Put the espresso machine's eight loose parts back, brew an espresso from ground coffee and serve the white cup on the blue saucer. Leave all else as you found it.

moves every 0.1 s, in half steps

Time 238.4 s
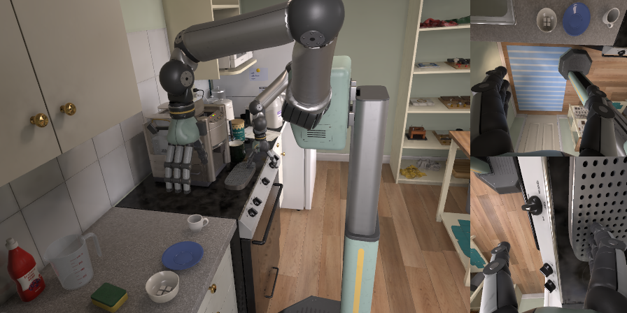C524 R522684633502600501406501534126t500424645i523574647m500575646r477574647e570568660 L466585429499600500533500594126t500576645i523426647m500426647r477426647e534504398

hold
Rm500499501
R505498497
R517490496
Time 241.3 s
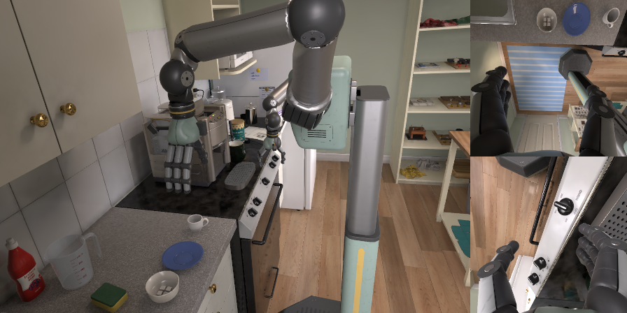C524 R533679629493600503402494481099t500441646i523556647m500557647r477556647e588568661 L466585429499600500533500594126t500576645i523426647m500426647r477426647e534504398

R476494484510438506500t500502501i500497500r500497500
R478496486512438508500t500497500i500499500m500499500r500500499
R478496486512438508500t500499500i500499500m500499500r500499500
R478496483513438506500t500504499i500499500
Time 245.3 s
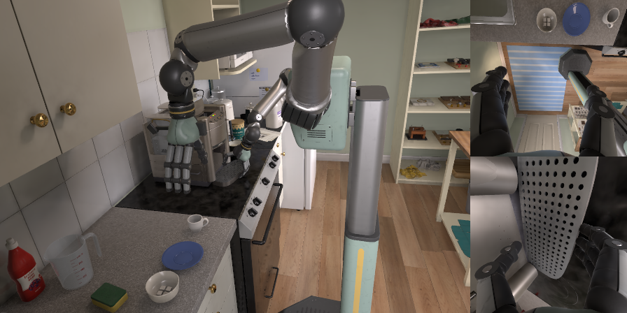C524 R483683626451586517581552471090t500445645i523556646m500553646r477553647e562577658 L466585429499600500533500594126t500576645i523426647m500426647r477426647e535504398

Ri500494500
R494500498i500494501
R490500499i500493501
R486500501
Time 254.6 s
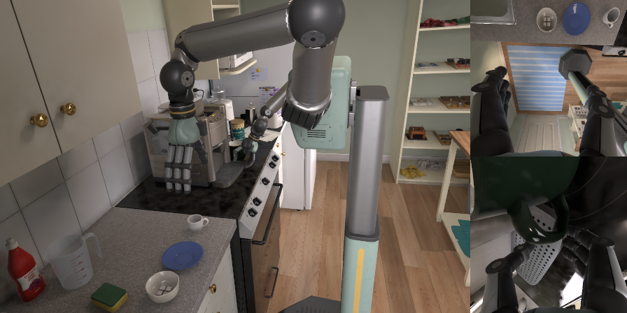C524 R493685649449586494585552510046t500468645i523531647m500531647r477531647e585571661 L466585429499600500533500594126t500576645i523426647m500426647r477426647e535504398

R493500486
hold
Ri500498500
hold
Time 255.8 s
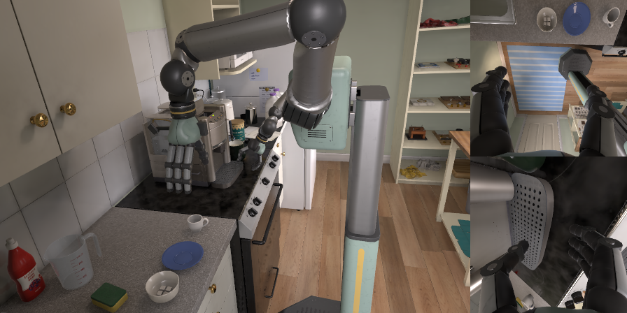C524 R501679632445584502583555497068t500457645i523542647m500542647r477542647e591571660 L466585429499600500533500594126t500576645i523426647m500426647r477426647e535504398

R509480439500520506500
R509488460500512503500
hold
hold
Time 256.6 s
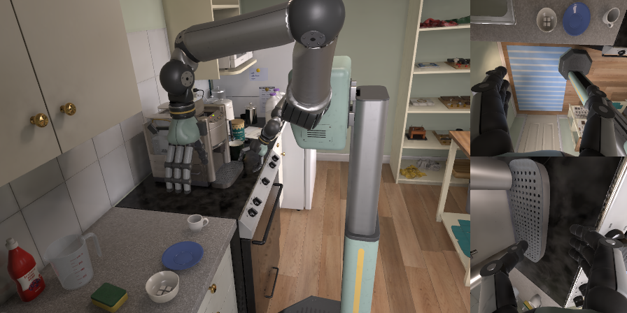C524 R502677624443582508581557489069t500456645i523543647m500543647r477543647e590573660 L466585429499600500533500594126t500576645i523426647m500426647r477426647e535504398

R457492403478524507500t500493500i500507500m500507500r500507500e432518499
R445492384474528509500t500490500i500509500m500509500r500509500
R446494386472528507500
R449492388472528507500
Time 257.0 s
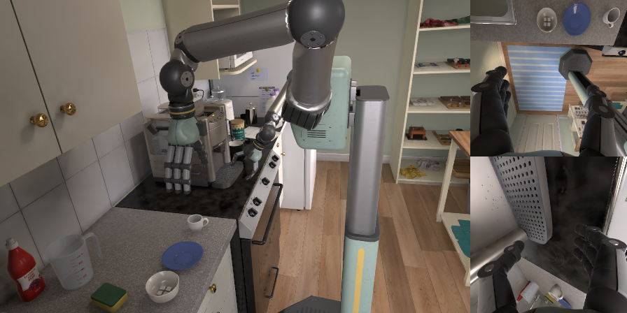C524 R492675602440580504574557463085t500448645i523551647m500551647r477551647e570579659 L465585429499600500533500594126t500576645i523426647m500426647r477426647e534504398

R452490388472528507500e423532475
R450490387472528507500
R449490388472528507500
R449490386471526506500
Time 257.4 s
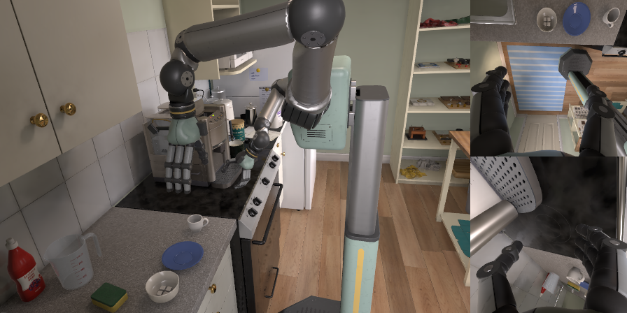C524 R481673578436577500560550437088t500446645i523552647m500552647r477552647e548590650 L466585429499600500533500594126t500576645i523426647m500426647r477426647e535504398

R449488388470526503500e448548454
R450490387470526503500
R451490390472526505500
R453490390470526503500
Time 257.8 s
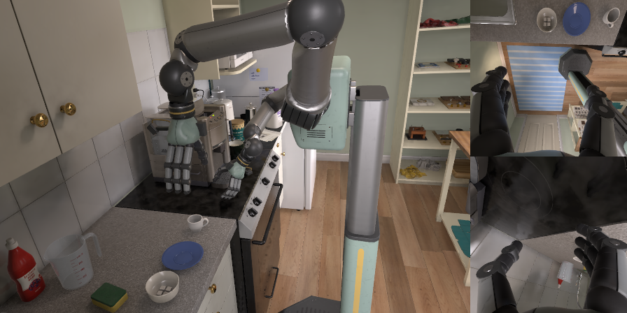C524 R470671555433575496544535417088t500446645i523552647m500552647r477552647e536605634 L466585429499600500533500594126t500576645i523426647m500426647r477426647e535504398

R452490388469526505500
R452490388469524505500
R451490393470522503500
R457492403473520503500
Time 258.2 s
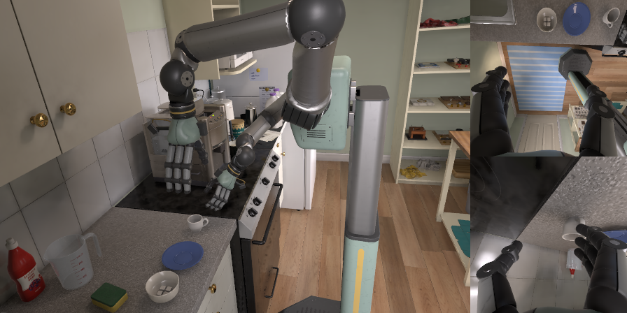C524 R459669531431572492526515405088t500446645i523552647m500552647r477552647e528617615 L466585429499600500533500594126t500576645i523426647m500426647r477426647e535504398

R464494420478518504500
R472494435483514504500
R479496452487510502500
R491498474493504502500
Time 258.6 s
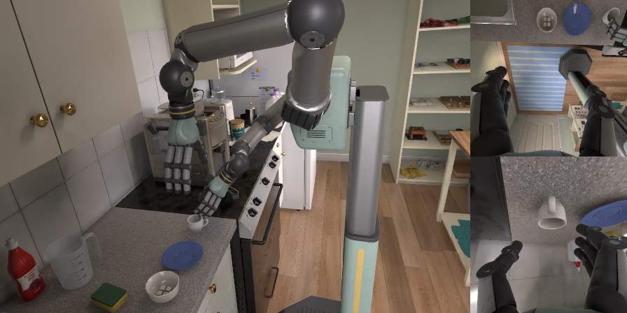C524 R452667517429570490515502401088t500446645i523552647m500552647r477552647e523619603 L466585429499600500533500594126t500576645i523426647m500426647r477426647e535504398

R498500490
R500502497499500501500
hold
hold
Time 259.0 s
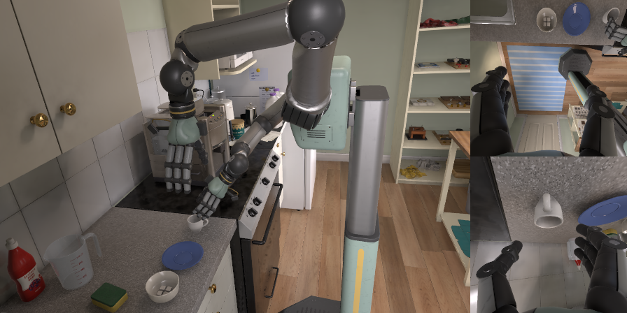C524 R452667516428569490515500401088t500446645i523552647m500552647r477552647e522619603 L466585429499600500533500594126t500576645i523426647m500426647r477426647e535504398

hold
hold
hold
R501504499
hold
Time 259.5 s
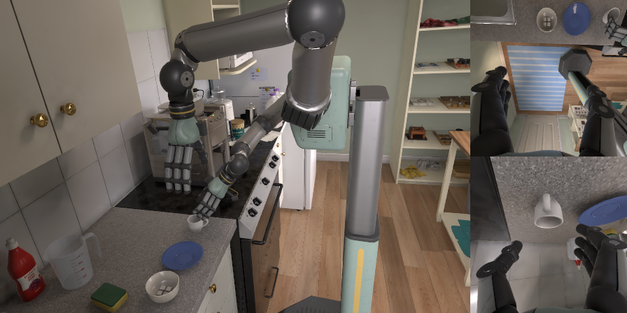C524 R452667516428569490515500401088t500446645i523552647m500552647r477552647e522619603 L466585429499600500533500594126t500576645i523426647m500426647r477426647e535504398

hold
hold
R494522495
R488542492500500497500
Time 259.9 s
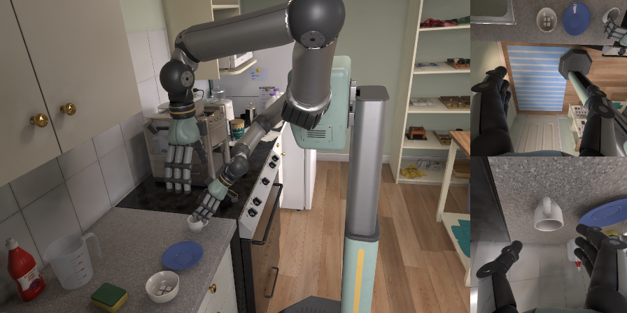C524 R451670516429569490515500401089t500446645i523552647m500552647r477552647e522618603 L466585429499600500533500594126t500576645i523426647m500426647r477426647e535504398

R485544492
R488540492
R488534495e492484515
R491530498
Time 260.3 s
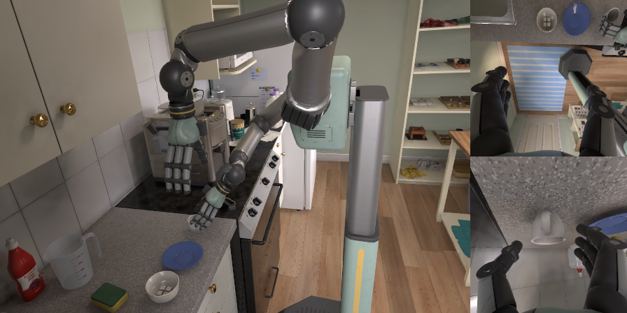C524 R448678515429570490515500401089t500446645i523552647m500552647r477552647e519617600 L466585429499600500533500594126t500576645i523426647m500426647r477426647e535504398

R493526496
R494522495
R493520496
R494518498
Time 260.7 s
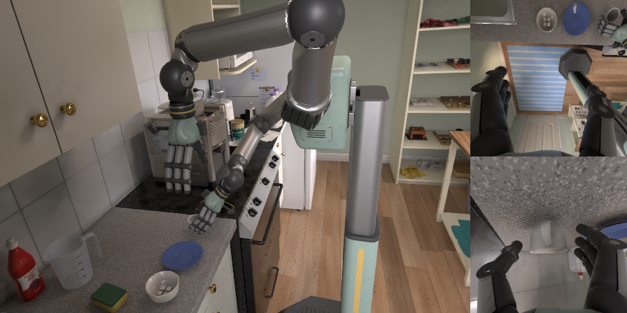C524 R447683515429570490515500401089t500446645i523552647m500552647r477552647e518617598 L466585429499600500533500594126t500576645i523426647m500426647r477426647e535504398

R497512497
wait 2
Rt500503500i500498500m500499500r500499500
Rt500507500i500495500m500496500r500495500
Rt500510500i500491500m500492500r500492500
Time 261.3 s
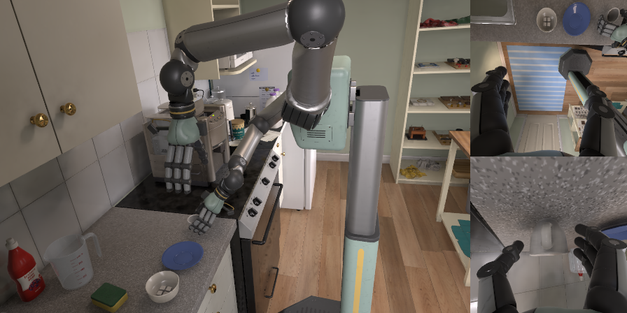C524 R446684515429570489515500401083t500450645i523549647m500550647r477549647e518617598 L466585429499600500533500594126t500576645i523426647m500426647r477426647e535504398

Rt500510500i500490500m500490500r500489500
Rt500508500i500489500m500489500r500489500
Ri500489500m500489500r500489500
Rt500505500i500488500m500488500r500489500
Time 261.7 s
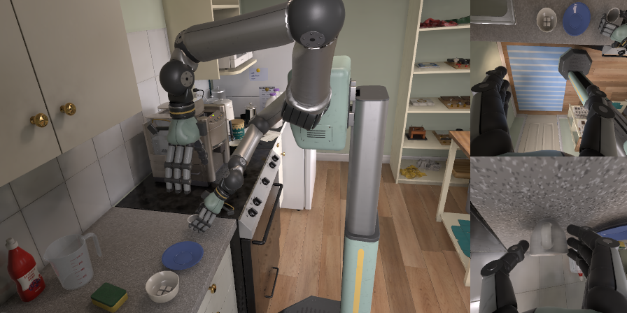C524 R446684515429570489515500401061t500458645i523536647m500537647r477536647e518617598 L466585429499600500533500594126t500576645i523426647m500426647r477426647e535504398

Rt500506500i500488500m500488500r500488500
Rt500509500i500489500m500488500r500489500
Rt500500499i500495500m500500499r500495500
Rt500501500i500500499m500498499r500499500
Rt500506499i500499499m500496498r500498499
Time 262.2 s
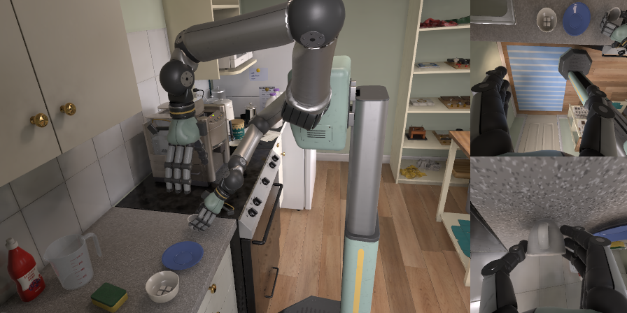C524 R446684515429570489515500401056t500458645i523527646m500532647r477528647e518617598 L466585429499600500533500594126t500576645i523426647m500426647r477426647e535504398

Rt500512499i500497499m500494499r500496499
Rt500514498i500495499m500493499r500495498
hold
Rt500512498m500492499r500494499
hold
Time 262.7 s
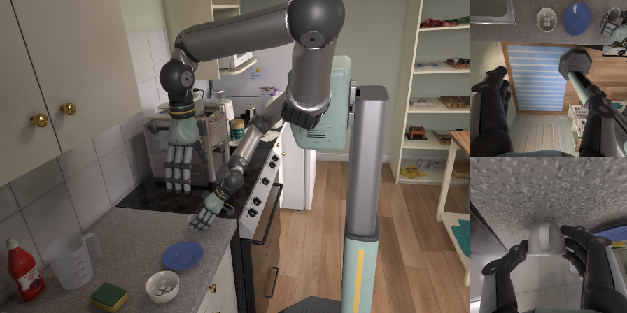C524 R446684515429570490515500401054t500461645i523527646m500532647r477528647e518617598 L466585429499600500533500594126t500576645i523426647m500426647r477426647e535504398

hold
R503474497
R507446501
R523434523
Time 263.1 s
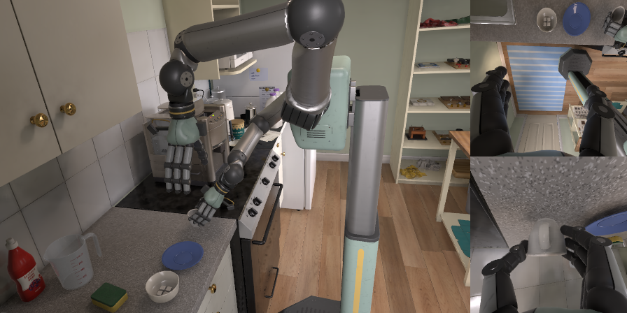C524 R448676516429570489515500401054t500461645i523527646m500532647r477528647e519617600 L466585429499600500533500594126t500576645i523426647m500426647r477426647e535504398

R541436544
R547448552
R546464548
R538476542
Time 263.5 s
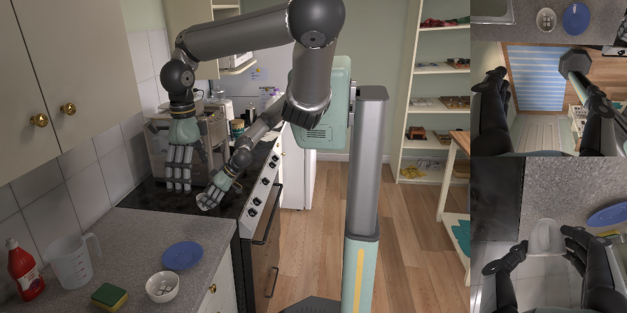C524 R457665527429570489515500401054t500461645i523527646m500532647r477528647e527618612 L466584429499600500533500594126t500576645i523426647m500426647r477426647e535504398

R530484532
R516492515
hold
hold
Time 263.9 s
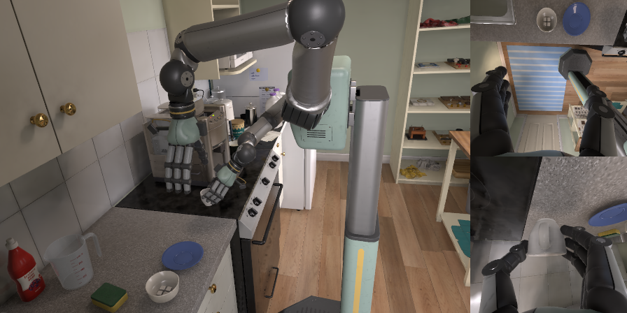C524 R460664531429570489515500401054t500461645i523527646m500532647r477528647e531618617 L466585429499600500533500594126t500576645i523426647m500426647r477426647e535504398

hold
B500499499
B501491489
B502476472
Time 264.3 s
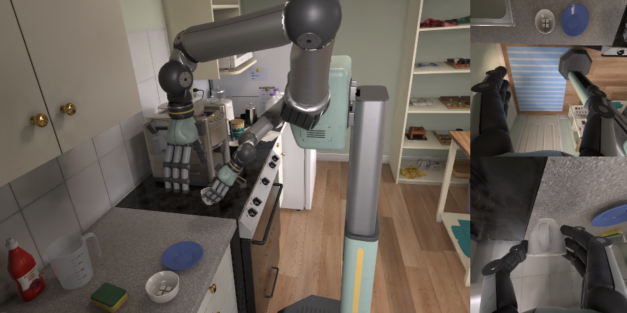C524 R461664535429570492512501401054t500461645i523527646m500532647r477528647e533618619 L464585432499600501536499593126t500576645i523426647m500426647r477426647e534504400

B502462456
B502454447
B503455449
B503463459
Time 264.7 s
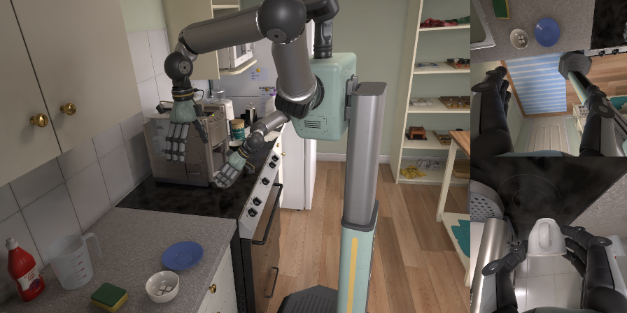C524 R472664574429570502497499400054t500461645i523527646m500532647r477528647e555618642 L460584473499600499549501587126t500576645i523426647m500426647r477426647e523504425

B502478475
B501491488
B504487481
B508472465
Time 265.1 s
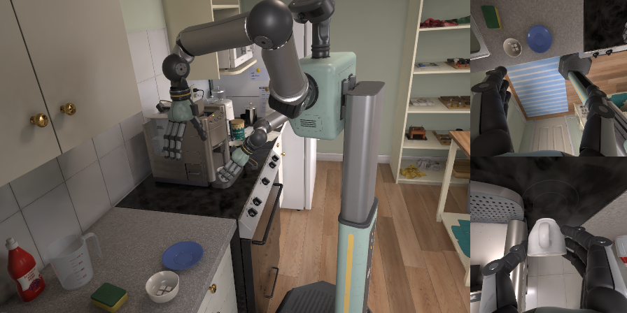C524 R475664580429570506493501400054t500461645i523527646m500532647r477528647e564618651 L457586479500600502553499584126t500576645i523426647m500426647r477426647e522505436

B511459451
B513452447
B515455455
B511468469
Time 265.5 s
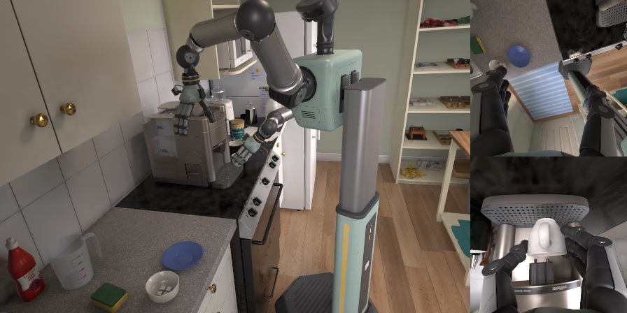C524 R491664618430570515478499403054t500461645i523527646m500532647r477528647e589617673 L459584522499600500565501576126t500576645i523426647m500426647r477426647e513503465

B503487484
hold
hold
hold
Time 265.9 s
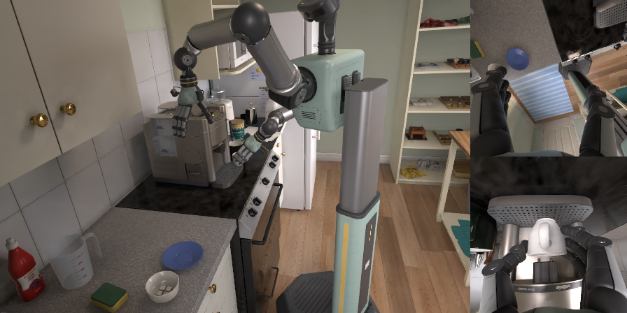C524 R491664619431570518476501403054t500461645i523527646m500532647r477528647e593618676 L457586523500600501567499574126t500576645i523426647m500426647r477426647e511503471

hold
hold
hold
hold
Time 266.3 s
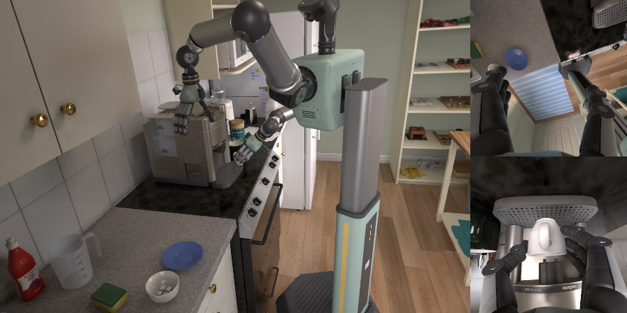C524 R493664623431570518475500403054t500461645i523527646m500532647r477528647e594617677 L459585527499600500568500574126t500576645i523426647m500426647r477426647e511503472

hold
hold
R501522496500508500500
R501544499500514500500
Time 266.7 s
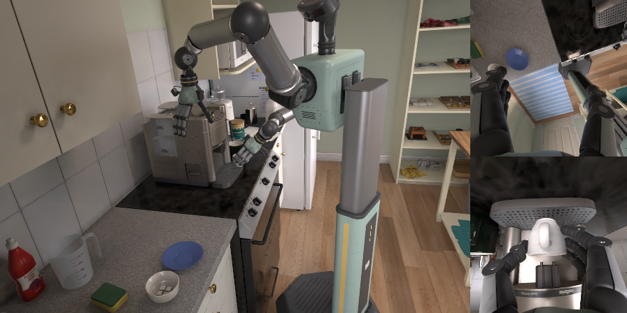C524 R492668621432570520472500404054t500461645i523527646m500532647r477528647e593617676 L458585525500600501567499574126t500576645i523426647m500426647r477426647e511503471

R493544505501512501500
R485532508
R489516506500502500500
hold
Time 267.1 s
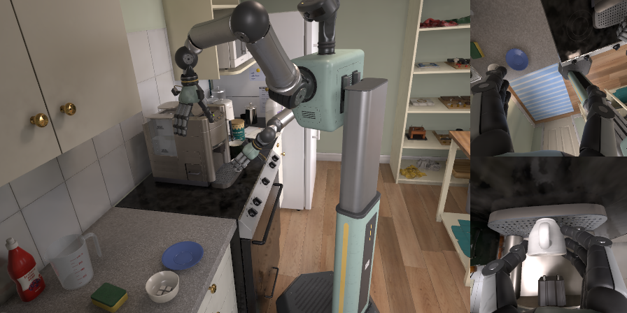C524 R489674622433570524467501405054t500461645i523527646m500532647r477528647e587614675 L458585526500600501567500574126t500576645i523426647m500426647r477426647e511503472

hold
hold
hold
hold
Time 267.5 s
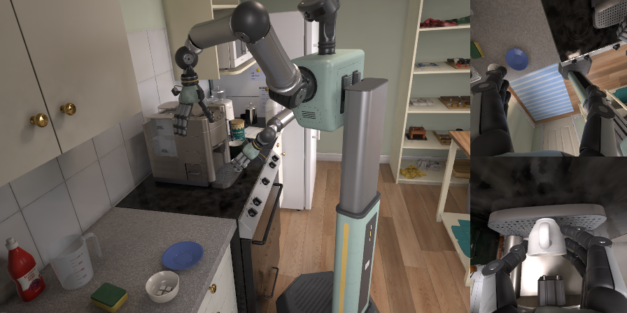C524 R490674622433570524467501405054t500461645i523527646m500532647r477528647e587614675 L458585525500600501567500574126t500576645i523426647m500426647r477426647e511503472

R504498501
R506496502
R507494504
hold
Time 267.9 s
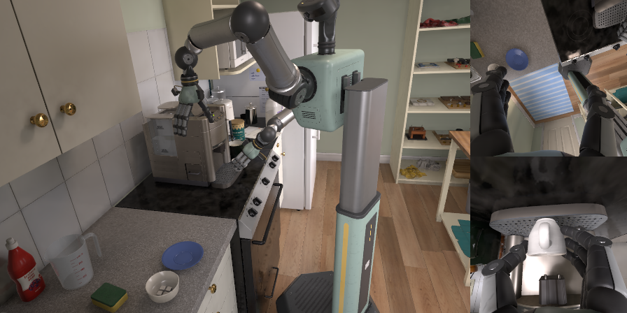C524 R490673623433570524467501405054t500461645i523527646m500532647r477528647e588614676 L458585525500600501567500574126t500576645i523426647m500426647r477426647e511503472

hold
hold
R500498500
R486500504
R469502508500498500500
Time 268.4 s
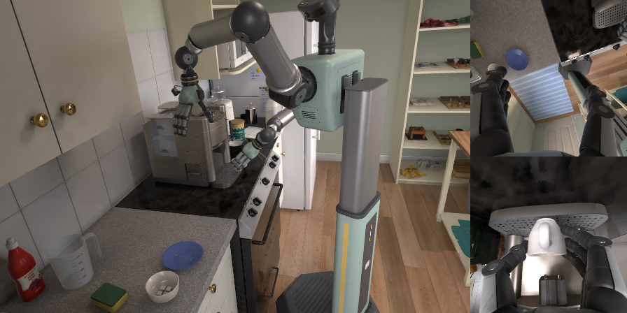C524 R489673623433570524468501405054t500461645i523527646m500532647r477528647e587615675 L458585525500600501567500574126t500576645i523426647m500426647r477426647e511503472

R461502511
R461502511499498499500
R464502511
R465502512
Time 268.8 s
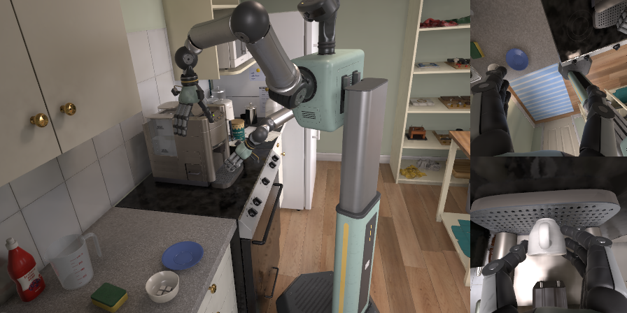C524 R480674625433571522469500405054t500461645i523527646m500532647r477528647e584616672 L458585525500600501567500574126t500576645i523426647m500426647r477426647e511503472

R463500512
R465498512
R479498508
hold
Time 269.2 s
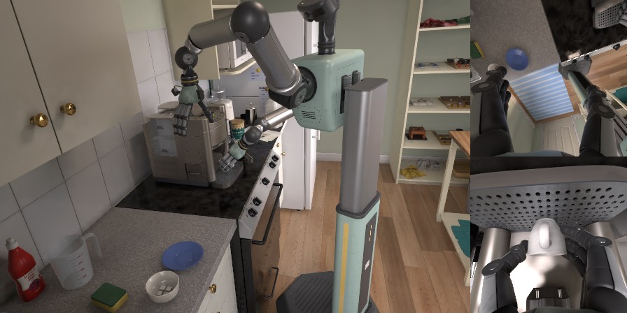C524 R472675628433571522469500405054t500461645i523527646m500532647r477528647e581616669 L458585525500600501567500574126t500576645i523426647m500426647r477426647e511503472

hold
hold
hold
hold
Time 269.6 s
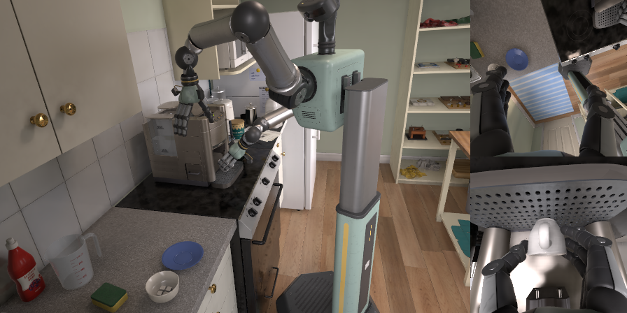C524 R472675628433571522469500405054t500461645i523527646m500532647r477528647e581616670 L458585525500600501567500574126t500576645i523426647m500426647r477426647e511503471

R503504500r500493498
R504508501
R504508501499498501500
R504508501
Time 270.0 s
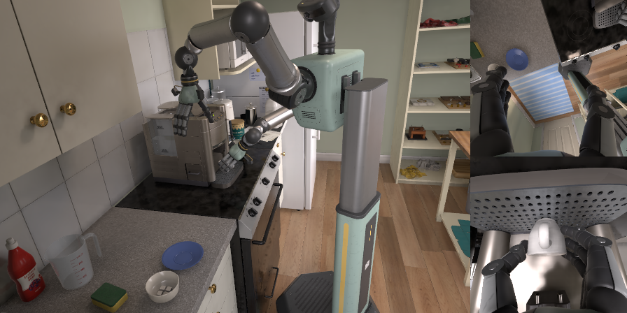C524 R472676628433571522469500405054t500461645i523527646m500532647r477528647e581616670 L458585525500600501567500574126t500576645i523426647m500426647r477426647e511503472

R504508501
R503498500
hold
R503498500
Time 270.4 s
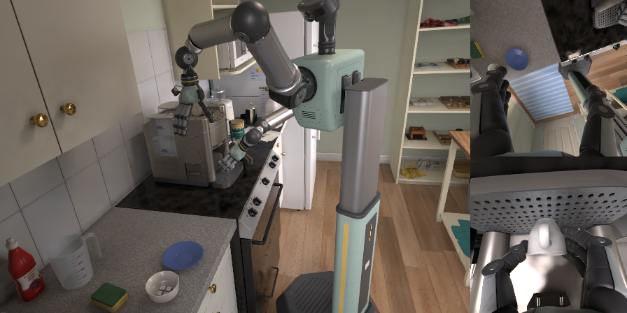C524 R472677628432570521470500405054t500461645i523527646m500532647r477528646e581616670 L458585525500600501567500574126t500576645i523426647m500426647r477426647e511503472

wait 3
Rt500510499m500493499r500494499
R504498501t500505500i500498500m500497500r500497500
Rt500499500i500501500m500501500r500501500
hold
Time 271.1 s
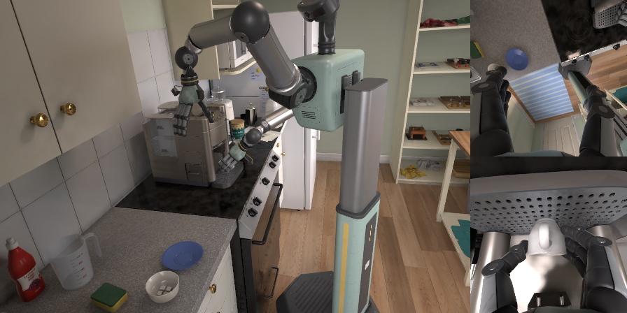C524 R472677628432570521470500405055t500460645i523527646m500532647r477529647e581616670 L458585525500600501567500574126t500576645i523426647m500426647r477426647e511503472

Rt500499500i500501500m500501500
Ri500501500m500501500r500501500
Rt500498500i500502500m500502500r500502500
Rt500494500i500507500m500506500r500507500
Rt500491500i500513500m500510500r500513500
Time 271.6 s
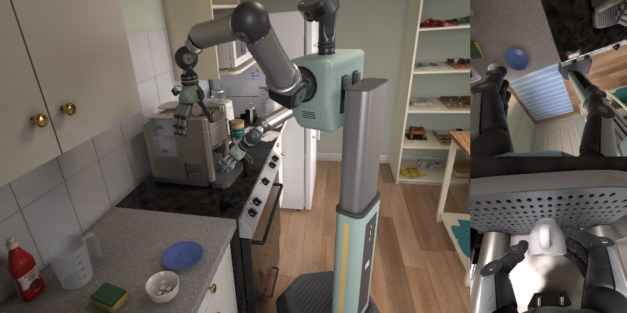C524 R472677628432570521470500405064t500456645i523532646m500537647r477534647e581616670 L458585525500600501567500574126t500576645i523426647m500426647r477426647e511503472

Rt500492500i500515500m500510500r500514500
Rt500496500r500509500
Rt500499500
Rt500501500
Rt500502500
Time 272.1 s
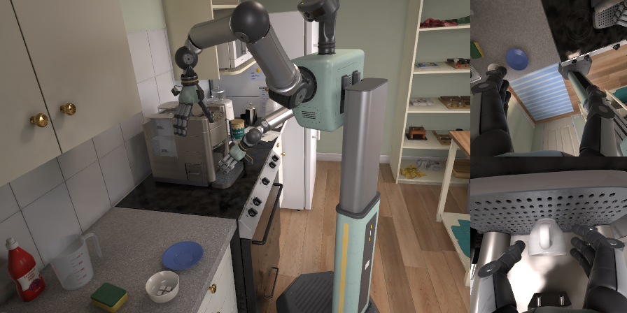C524 R472677628432570521470500405077t500451645i523545646m500545647r477545647e581616670 L458585525500600501567500574126t500576645i523426647m500426647r477426647e511503472

hold
R522492493
R546482484
R561476479
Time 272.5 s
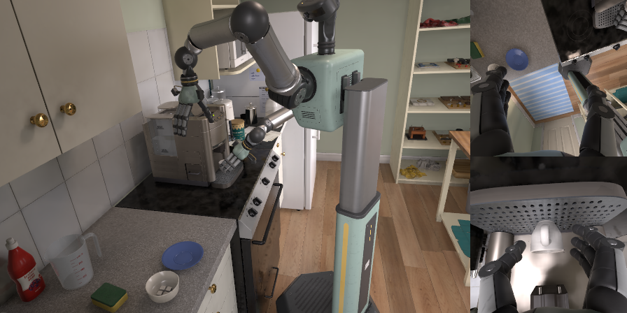C524 R478674626432570521470500405075t500452645i523545646m500545647r477545647e584616672 L458585525500600501567500574126t500576645i523426647m500426647r477426647e511503472

R564476479
R565478478
R564478479
R544484486
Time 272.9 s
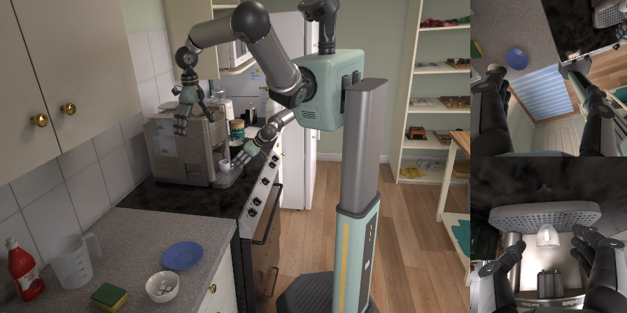C524 R492670621432570521470499405075t500452645i523545646m500545647r477545647e590616675 L458585525500600501567500574126t500576645i523426647m500426647r477426647e511503472

R518492495
hold
hold
hold
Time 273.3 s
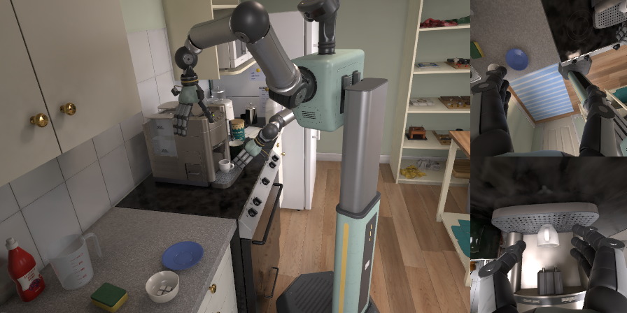C524 R492669621432570521470500405075t500452645i523545646m500545647r477545647e591616676 L458585525500600501567500574126t500576645i523426647m500426647r477426647e511503472

hold
hold
R503498500
R501498499
hold
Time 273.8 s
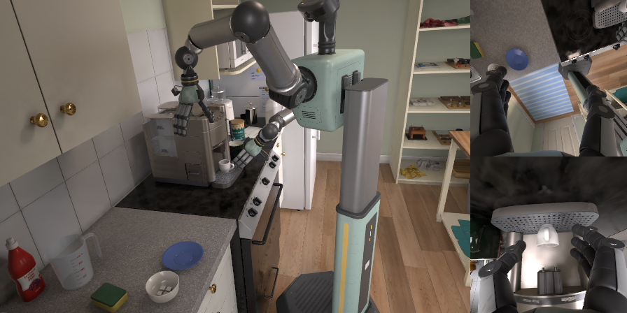C524 R492669621432570521470500405075t500452645i523545646m500545647r477545647e591617675 L458585525500600501567500574126t500576645i523426647m500426647r477426647e511503472

R503498500
hold
R515498508t500498500i500503501m500503500r500504500
R547502531t500494500i500507501m500507500r500507500
R573502559t500491500i500509500m500510500r500510500
